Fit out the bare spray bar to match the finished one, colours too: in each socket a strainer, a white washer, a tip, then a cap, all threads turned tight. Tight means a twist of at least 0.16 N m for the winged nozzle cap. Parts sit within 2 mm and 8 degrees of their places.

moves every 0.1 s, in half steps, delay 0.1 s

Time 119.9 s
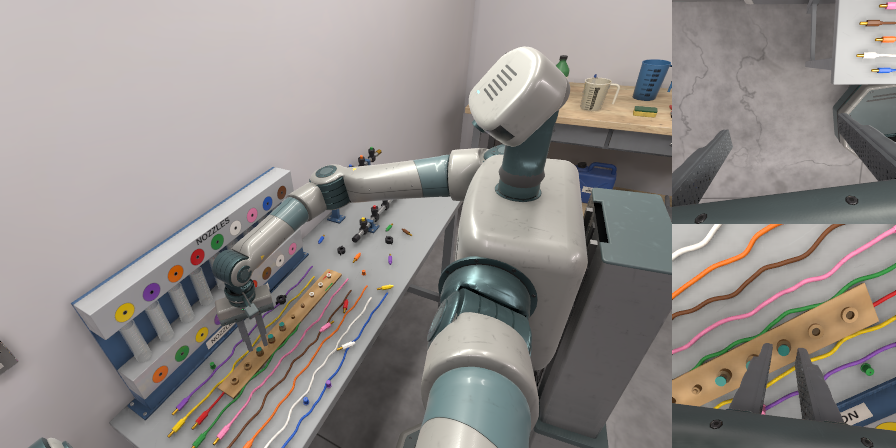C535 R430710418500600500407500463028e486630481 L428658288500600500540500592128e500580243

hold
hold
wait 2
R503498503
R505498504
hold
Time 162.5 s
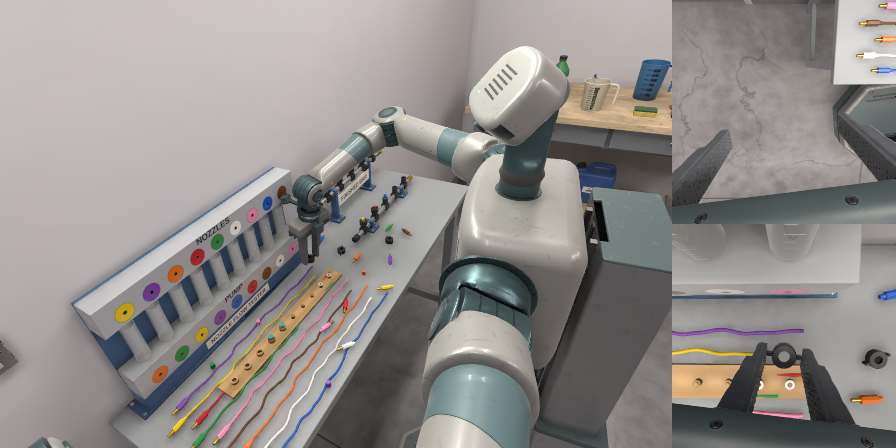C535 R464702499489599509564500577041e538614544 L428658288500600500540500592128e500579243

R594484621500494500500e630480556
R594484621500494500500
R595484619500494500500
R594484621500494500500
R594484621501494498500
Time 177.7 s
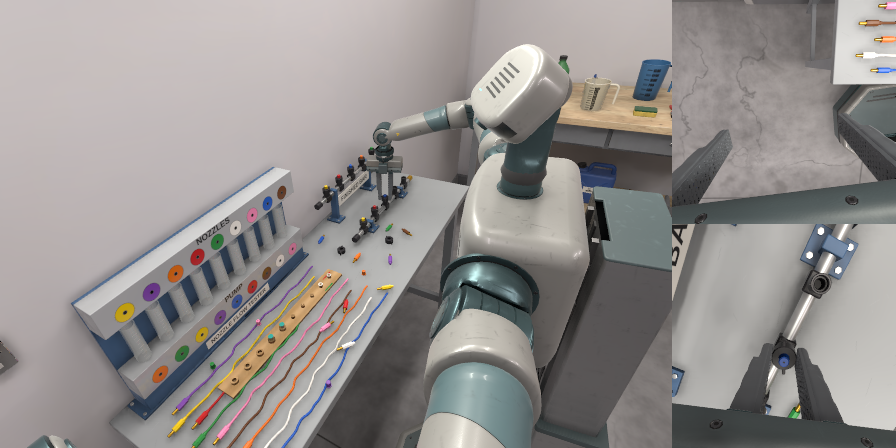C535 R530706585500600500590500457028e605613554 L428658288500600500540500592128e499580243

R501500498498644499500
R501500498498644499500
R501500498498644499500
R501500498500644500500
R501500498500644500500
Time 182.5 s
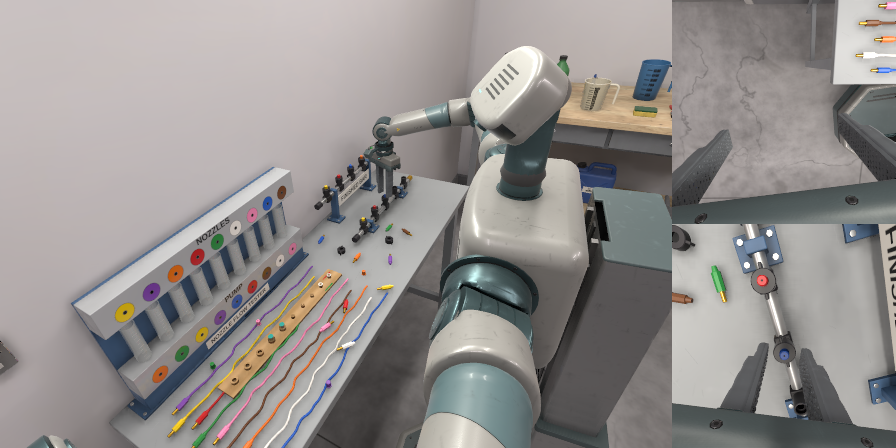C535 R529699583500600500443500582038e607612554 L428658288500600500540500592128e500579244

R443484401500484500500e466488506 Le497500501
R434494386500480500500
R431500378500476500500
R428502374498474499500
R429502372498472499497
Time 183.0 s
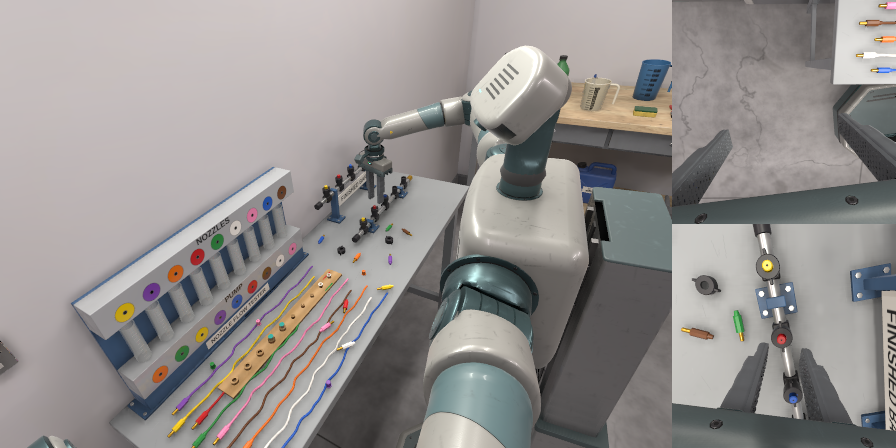C535 R517697563500600501433499575038e598611555 L428658288500600500540500592128e499579244

R429504372497470501500
R429506372499470502500e411496503
R428506374499468502500e403494499 Le496510498
R427504373499466502500e394494495
R428504374498464499500e387500492
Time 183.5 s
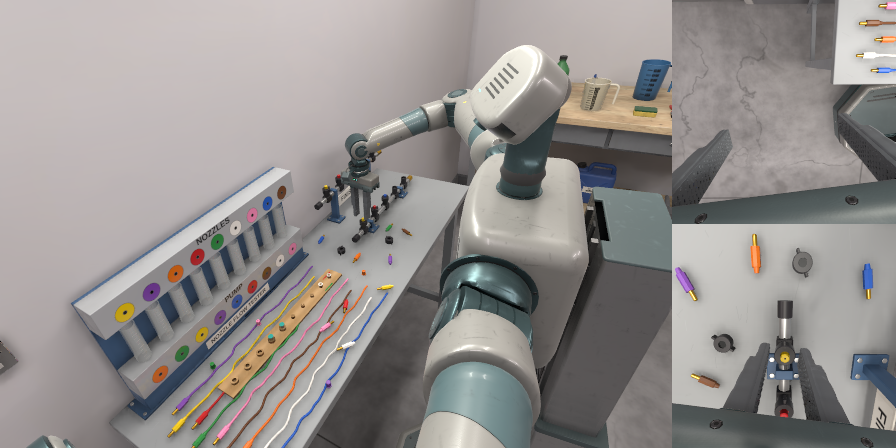C535 R504698541500600501421500561035e585610556 L428658288500600500540500592128e500579244

R427502373498464499500e383502486
R428504374498464499500e379502479
R428506374499462502497e379502475
R428506374499462502500e378504468
R429504372499462502500e372502458
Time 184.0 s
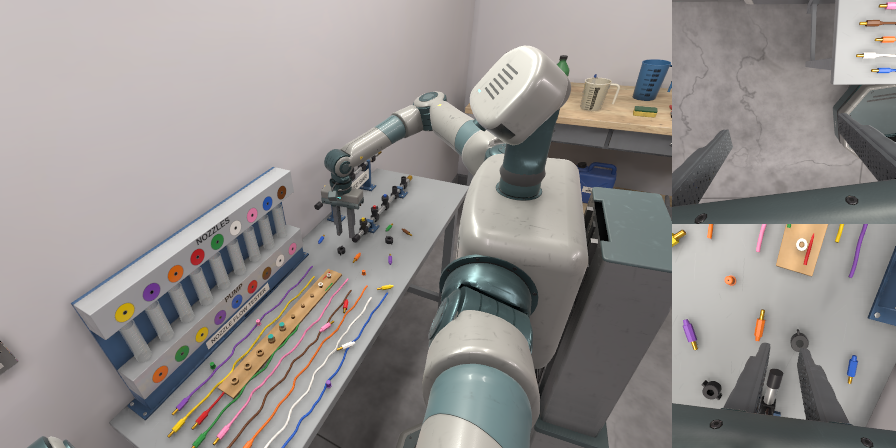C535 R487699514500600501407500538032e558610552 L428658288500600500540500592128e500580243

R429504372499462502500e372506454
R429504372500462500500e373504446
R428504374498462499500e374504439
R428506374498462499500
R428504374499464502500
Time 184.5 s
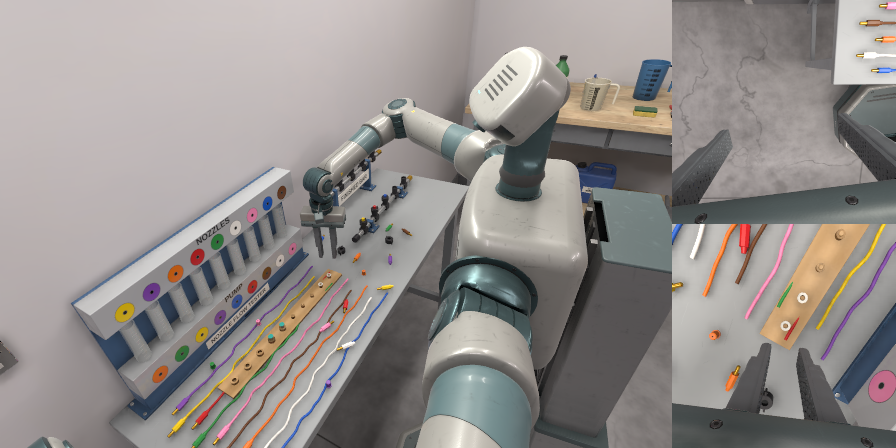C535 R473701490501600501401500513032e533611541 L428658288500600500540500592128e500580243

R428504374499464502500
R429504377499466502500
R427504376499466502497
R430506375499468502500e398508402
R428506374499468502500
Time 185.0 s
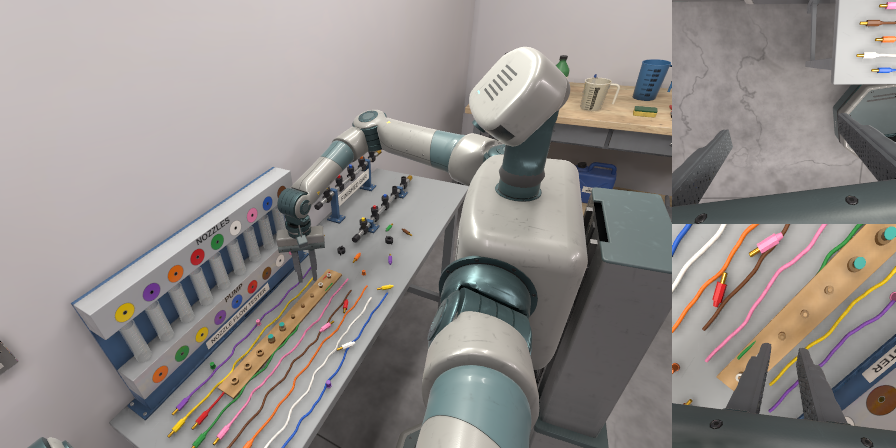C535 R458702465500600501401501489029e511613524 L428658288500600500540500592128e500580243

R428504374499472502500
R428504374499474502500
R431508378499476502500
R434512381499478502500
R445522400499482502500
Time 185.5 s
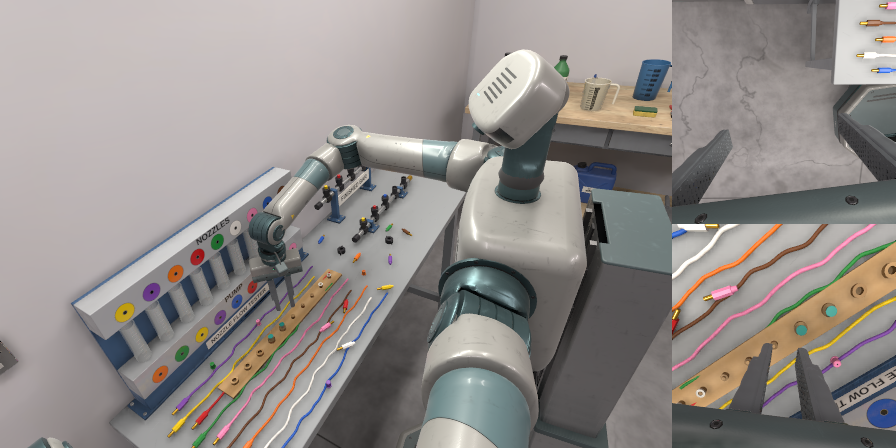C535 R443703441500600500404501471029e494616503 L428658288500600500540500592128e500580243

R457530421499486502500
R474534452
R487530476499494502500
R497520492
R501512498
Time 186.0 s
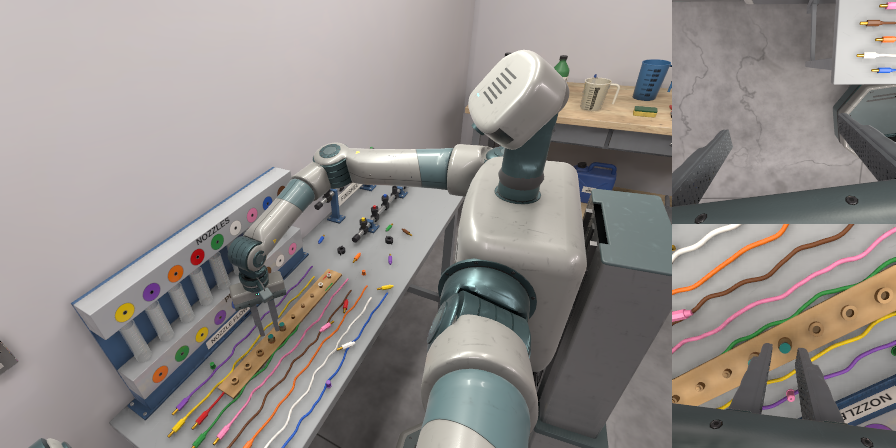C535 R436709428500600500407500463029e489621492 L428658288500600500540500592128e500580243

hold
hold
hold
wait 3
R503496503
R505496504
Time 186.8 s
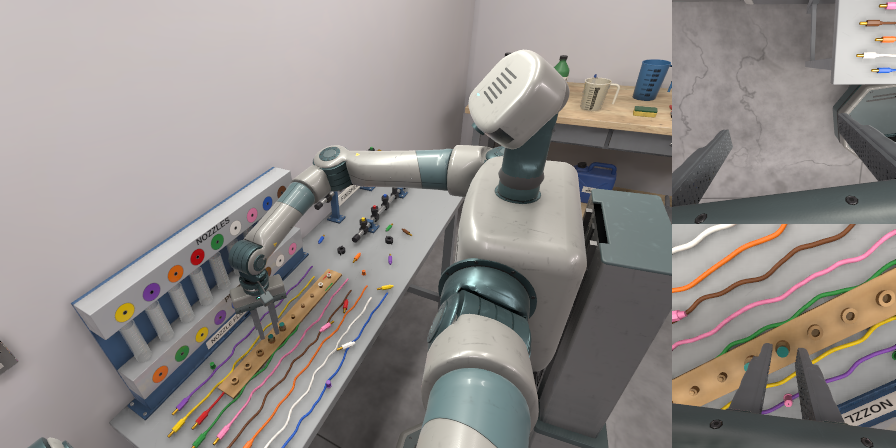C535 R436710428500600500407500463029e489621492 L428658288500600500540500592128e500580243

hold
hold
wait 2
R502508501
R502516501
R502522501
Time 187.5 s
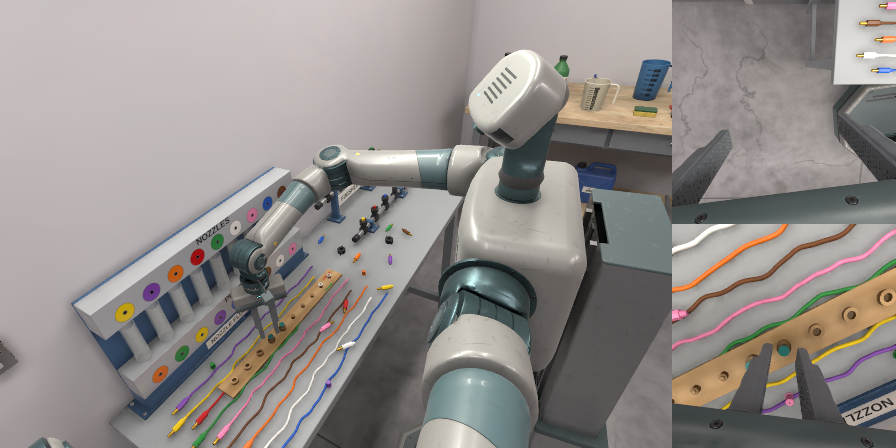C535 R436711428500600500407500463029e489622492 L428658288500600500540500592128e500580243

R502520501
R504514502
hold
hold
R504500502500500500481
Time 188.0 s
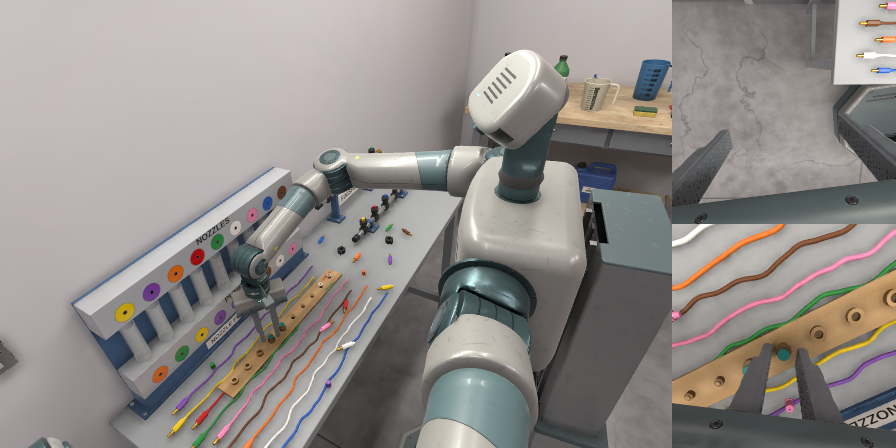C535 R436714429500600500407500463029e489623492 L428658288500600500540500592128e500580243

hold
hold
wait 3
R503486499
R504472502
R509456509
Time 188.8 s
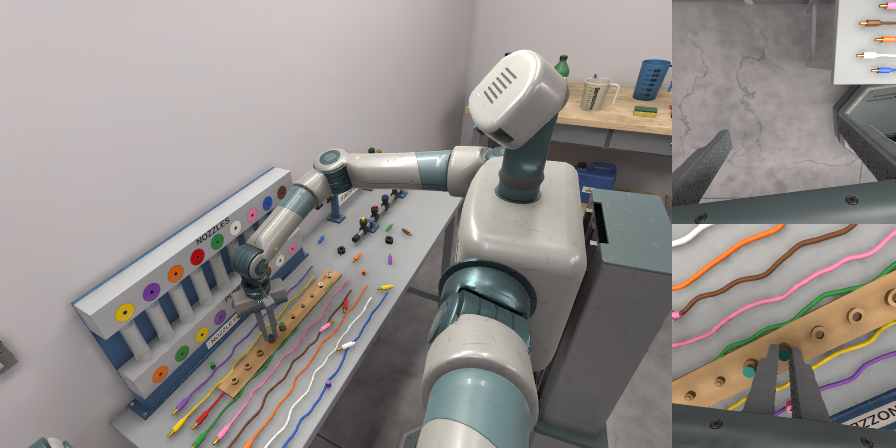C535 R436714429500600500407500463014e489623492 L428658288500600500540500592128e500580243

R518450524500496500500
R534452551500488500500
R552458577500480500500e539462578
R569466603500472500500
R580472618500466500500
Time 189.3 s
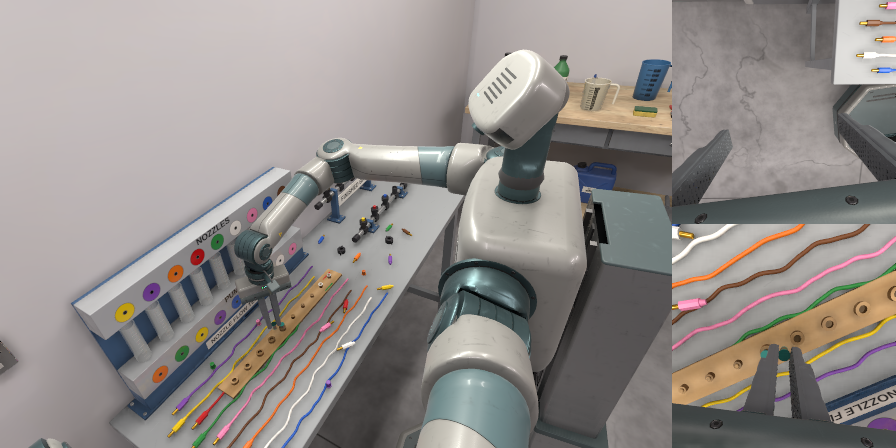C535 R440706434500600500409500458014e493618499 L428658288500600500540500592128e500580243

R586478624498460499500
R587480626499456497500
R587480626501452498500
R587480626501450498500
R587480626501446498500e606476595 Le495506502
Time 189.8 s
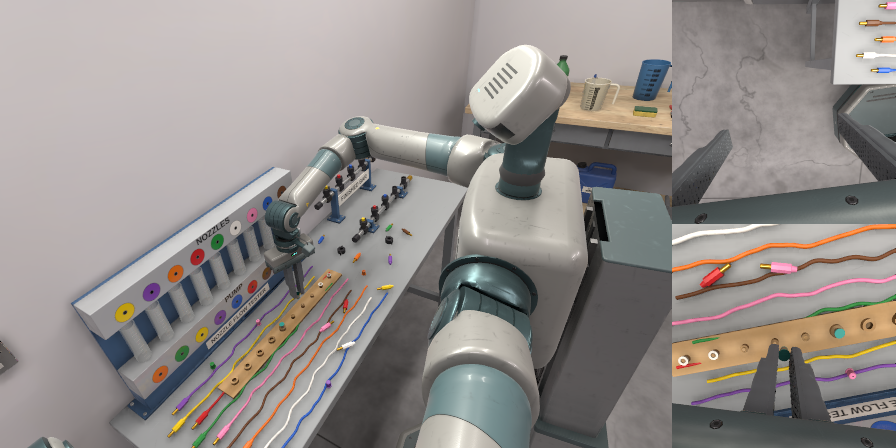C535 R456701458499600500423499436014e509612522 L428658288500600500540500592128e500579243

R587482626501444498500e614476592
R587482626500442500500e616480583
R587480626500440500500e621480576
R587482626500438500500
R587480626501436498500
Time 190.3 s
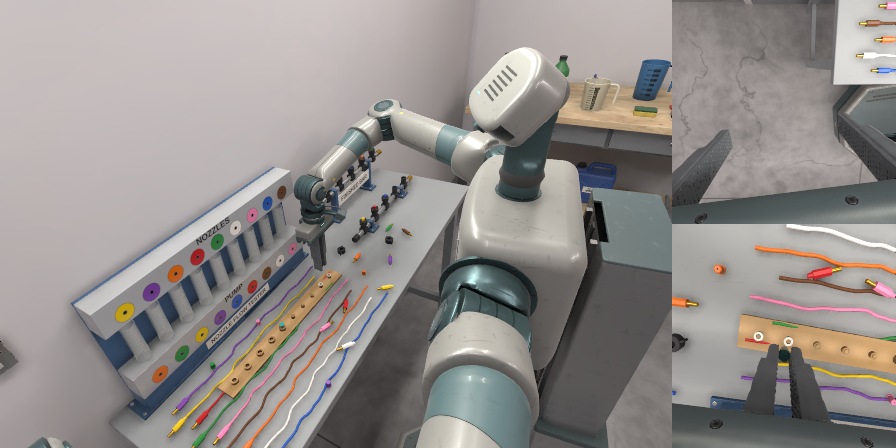C535 R472698483499600500453499412014e532608540 L428658288500600500540500592128e500580244

R587480626501434498500
R587482626501434498500e634490549
R587482626500432500500e634490540
R587482626500432500500
R587482626502432501500
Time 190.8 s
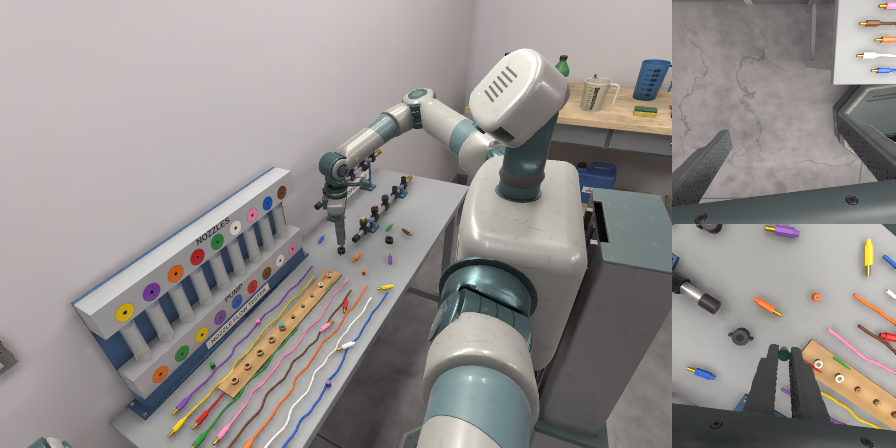C535 R490694510500600499500499400014e564606553 L428658288500600500540500592128e500579243

R587482626502432501500
R587482626502432501500
R586480628501432498500
R584480627501434498500
R585480625501434498500
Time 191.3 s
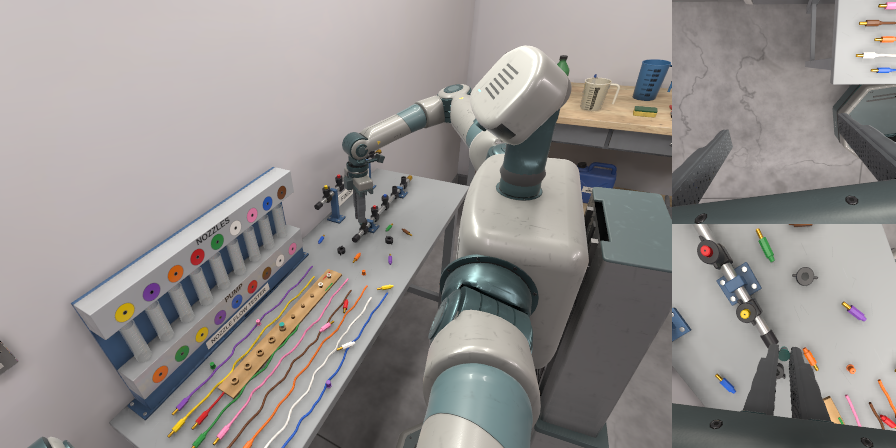C535 R507691535500600499544500410014e590607556 L428658288500600500540500592128e500579243

R587482626500436500500
R587482626502438501500
R587482626502440501500
R585484625503442499500
R584486627501444498500
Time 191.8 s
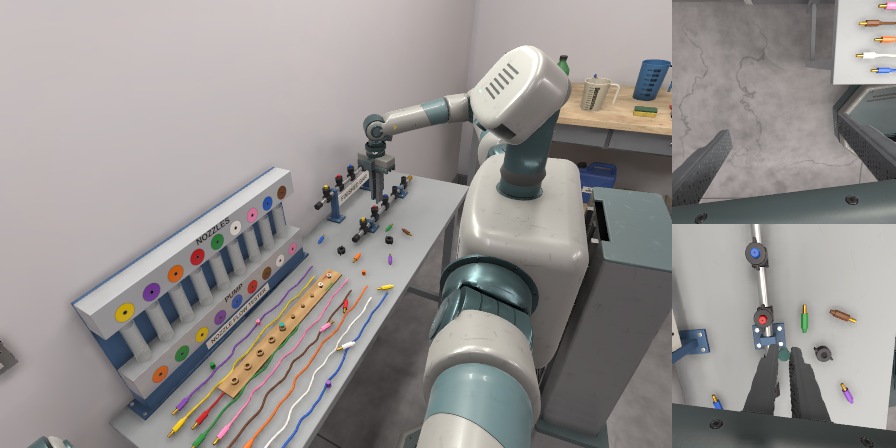C535 R523687559500600499577500436014e609609553 L428658288500600500540500592128e500580243

R581490630501446498500
R575496632501450498500
R567506635502452501500
R554522635502456501500
R539540630502460501500e468496507 Le497502501
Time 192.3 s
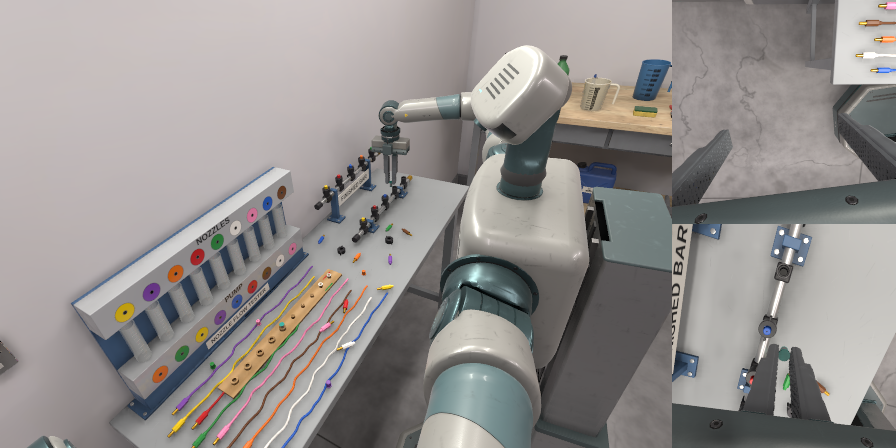C535 R537687585500600499594499466014e615610552 L428658288500600500540500592128e499580244

R525552608503468499500
R512558583504474500500
R505552551
R503542526
R502526510502496501500
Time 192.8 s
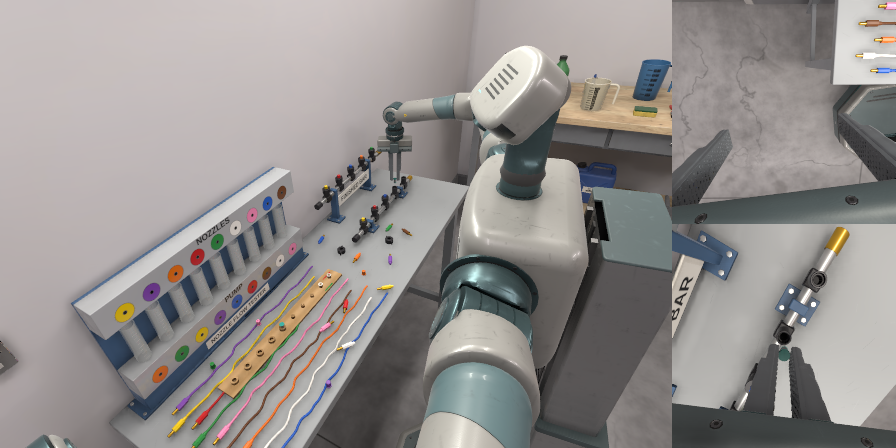C535 R542697603500600499599499484014e608611554 L428658289500600500540500592128e499579244

hold
hold
hold
hold
hold
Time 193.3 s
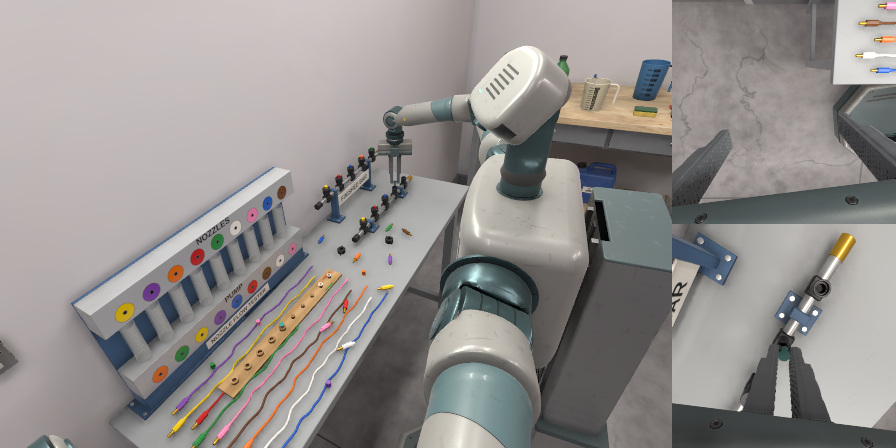C535 R542699604500600500599500485014e607611554 L428658288500600500540500592128e499579244

hold
hold
R500498496
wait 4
R501506498
R501514498
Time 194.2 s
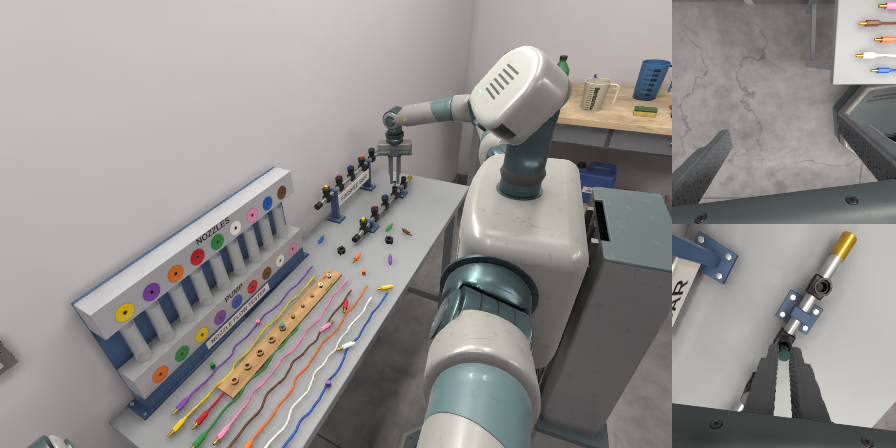C535 R541699604500600500599500485014e607611554 L428658288500600500540500592128e499579244

R501520498
R503522499
R502522501
R502520501
hold
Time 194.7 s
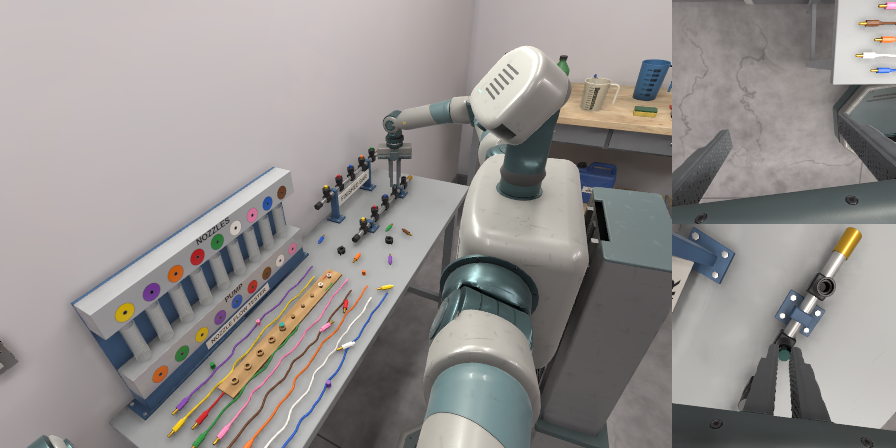C535 R542704604500600500599500485014e606612554 L428658288500600500540500592128e499579244

R501506498
hold
hold
hold
R503500499500500500511
hold
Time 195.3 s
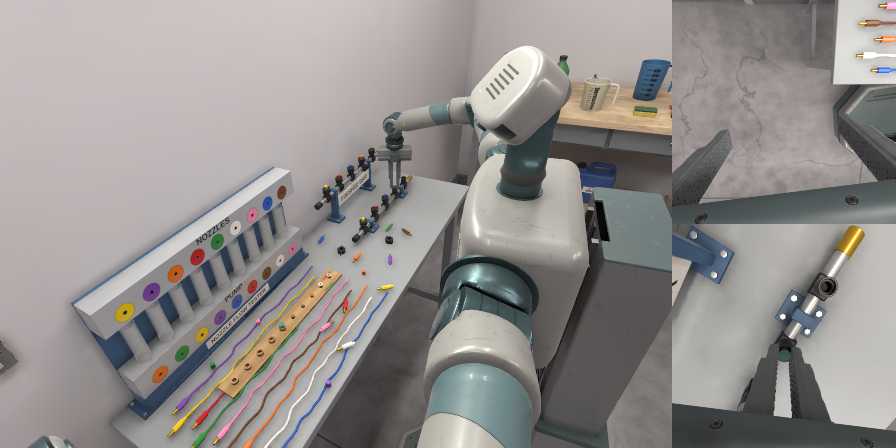C535 R541705604500600500599500485014e606612554 L428658288500600500540500592128e499579244

hold
hold
hold
hold
R501482498
R497466492
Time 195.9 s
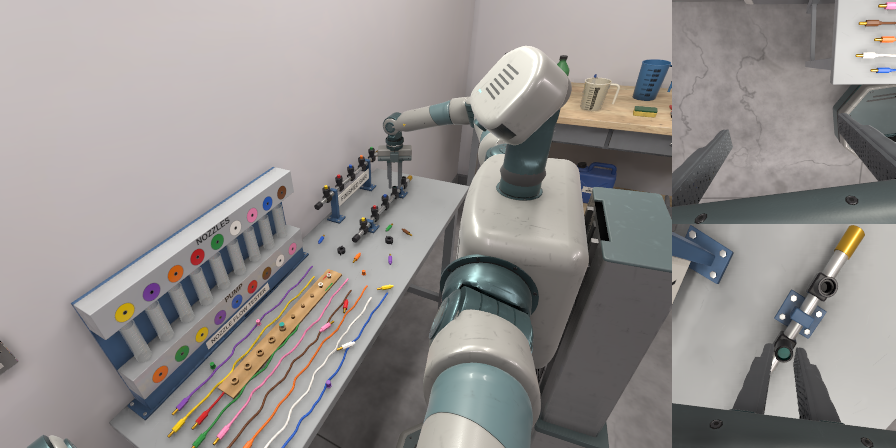C535 R542705604500600500599500485025e606612554 L428658288500600500540500592128e500579244

R486452474
R473448450500498500500
R456456420
R444472397500496500500
R436486382500496500500
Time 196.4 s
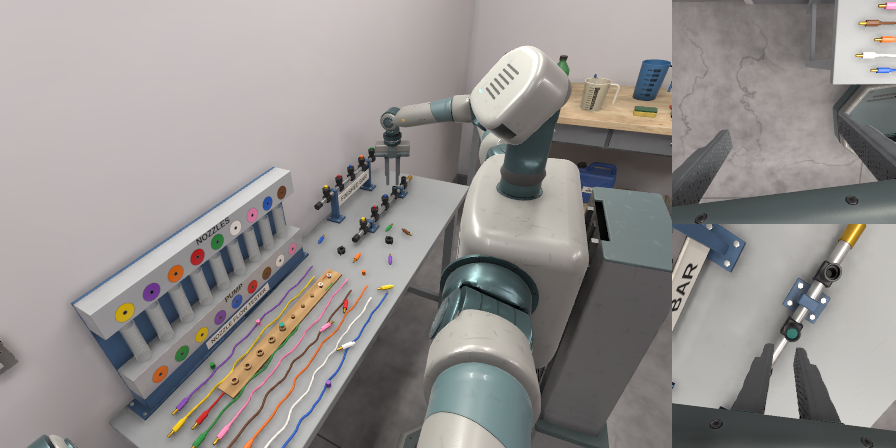C535 R538698598500600500599500486025e608611553 L428658288500600500540500592128e500579244

R430496375500496500500e476492504 Le497502501
R428500374500496500500e466490506
R428502374500494500500e457490507
R429504372497494501500e448490507
R431504373497494501503
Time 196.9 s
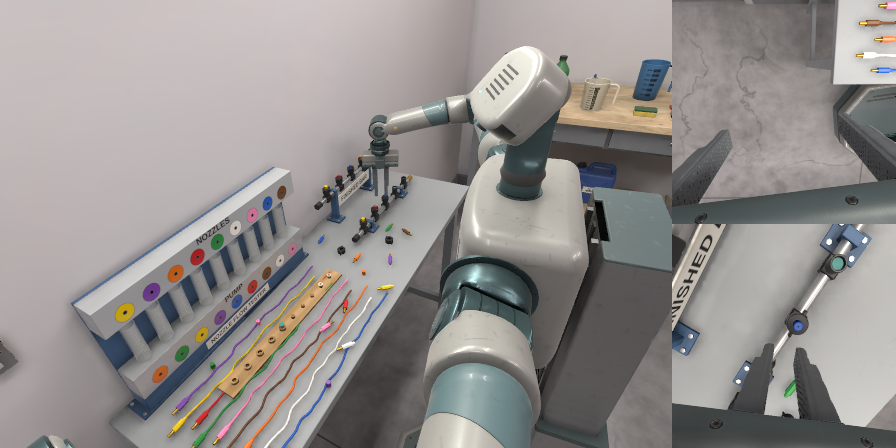C535 R524697574500600501599500489025e604610554 L428658288500600500540500592128e499579244

R431504373497494501500
R431504373
R429506372497494501500
R429504372497494501500
R429504372500494500500e402490498
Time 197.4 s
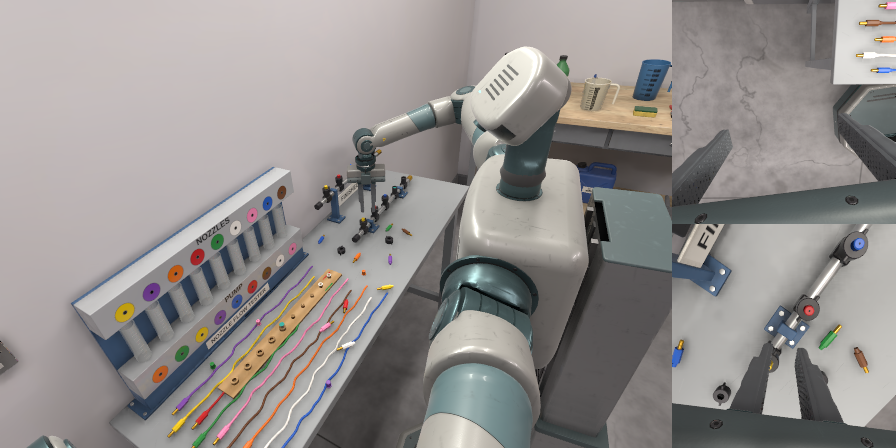C535 R510698550500600500600500492028e592608555 L428658288500600500540500592128e500579244

R431504373500494500500
R431504373500494500500
R428504374499494502500
R429504372497494501500
R431506373497494501500e378500472
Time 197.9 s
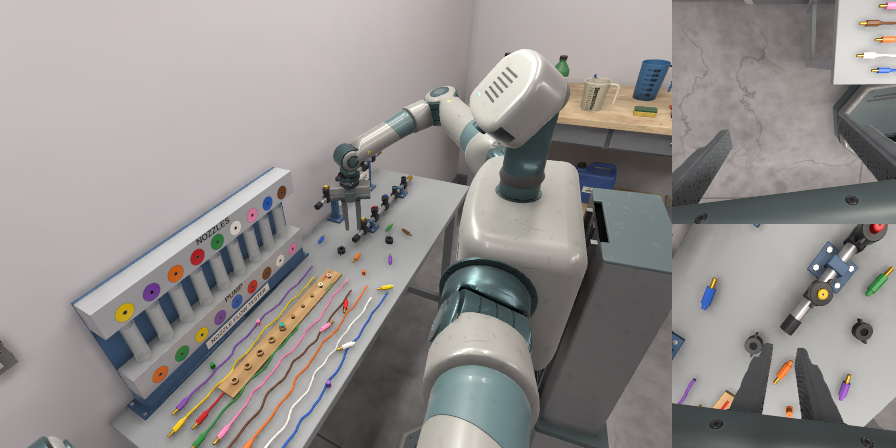C535 R494699523500600501600500497028e567607554 L428658288500600500540500592128e500580244

R431504373497494501500e373498465
R430504375500494500500e372500458 Le496502498
R430504375e371502451
R430510375499496502500e372512443
R433518378499496502500e378514439
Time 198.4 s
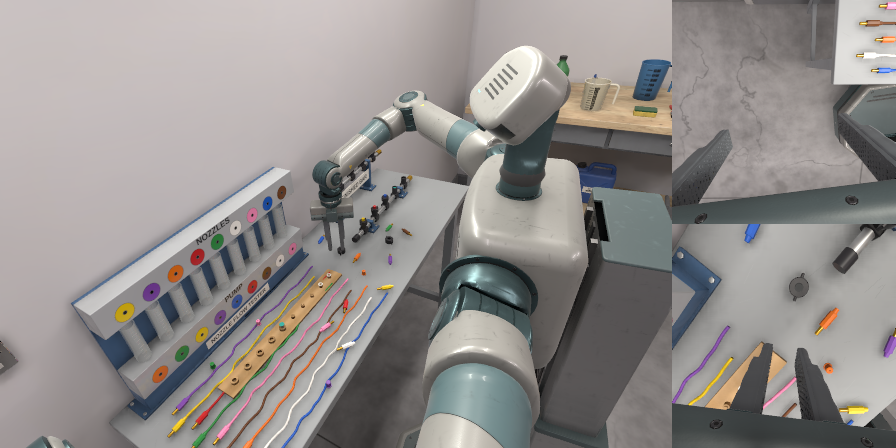C535 R481700501501600500600499500028e547607548 L428658288500600500540500592128e500579244

R439532388
R453548412499496502500
R469558439
R485552466
R495542487
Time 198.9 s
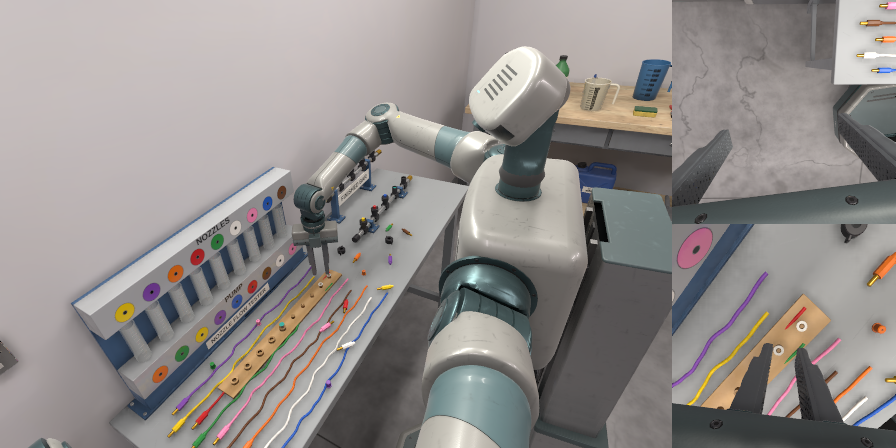C535 R469708480501600501600499503028e525613536 L427658288500600500540500592128e500579243

R500526496
hold
hold
hold
hold
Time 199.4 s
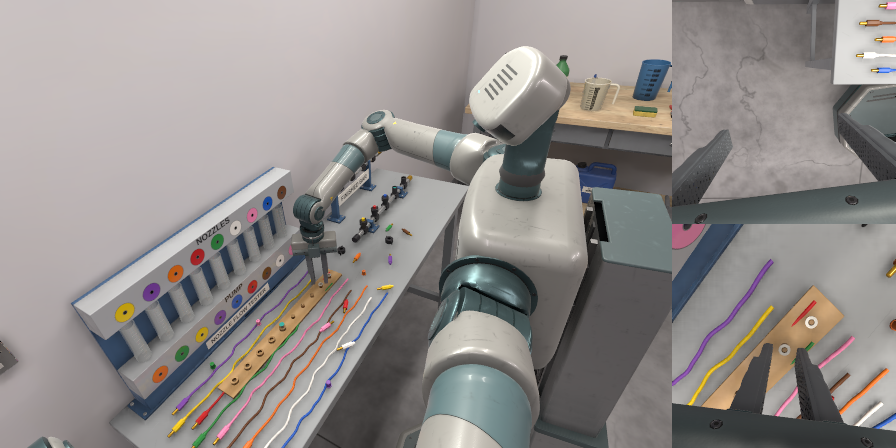C535 R468713479500600500600500503028e524615536 L428658288500600500540500592128e500579243

hold
hold
hold
R503498503
hold
hold
R503498503
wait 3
R504508502
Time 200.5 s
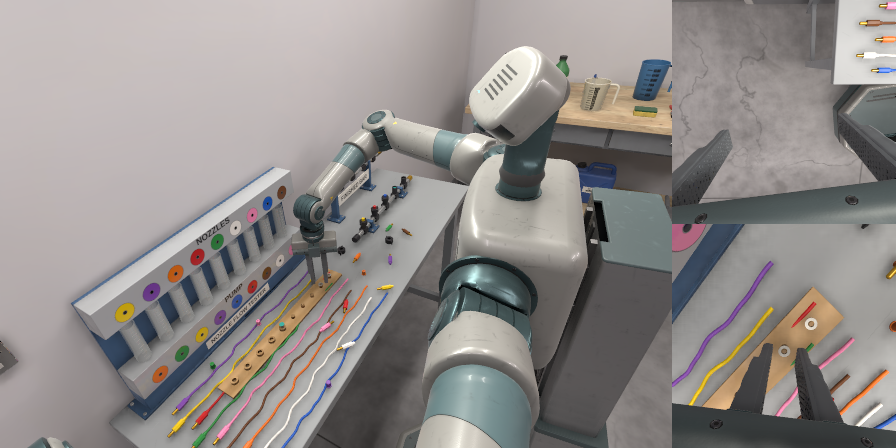C535 R468713479500600500600500503028e525615536 L428658288500600500540500592128e500579243

R504516500
R504522500
R503520499
R502514501
hold
